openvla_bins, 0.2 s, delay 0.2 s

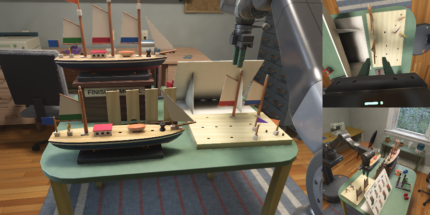R 318 -185 934, -2 90 44, 11 44 -89, 34. Base. Camera 524, 2 -90 -44

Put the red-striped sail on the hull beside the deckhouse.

129 128 129 128 128 128 80 128 128 128
